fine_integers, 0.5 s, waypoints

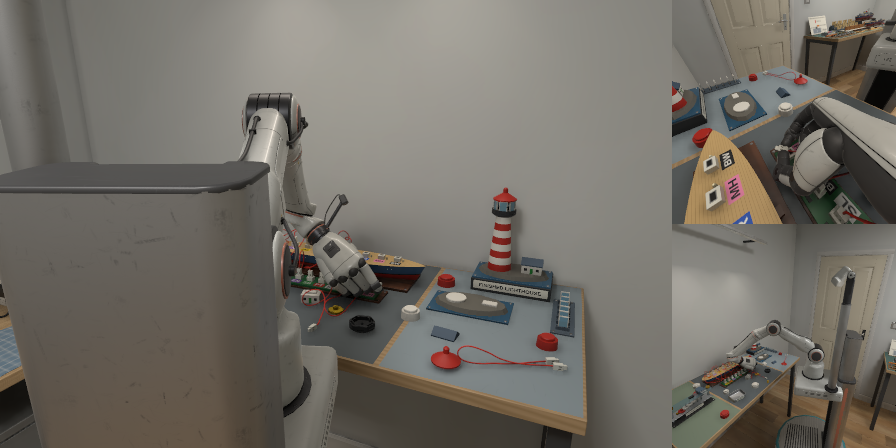R 635 -161 16, 23 -57 -79, -93 -36 -1, 0, tips 25 53 154, 27 79 156, 9 64 90, -14 61 80, -31 59 73. Base. Camera -491 -192 534, 95 11 -29, 11 -99 -2
63486,-16149,1643,22000,-15130,7714,0,2453,5338,15365,2671,7946,15593,872,6359,9018,-1443,6096,8029,-3112,5883,7308,0,0,0

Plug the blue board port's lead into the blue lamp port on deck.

63418,-16167,3655,21987,-15143,7779,0,2648,7043,14523,2909,6246,14643,928,6511,8669,-1517,6215,7721,-3163,6017,7081,-2,3,-2
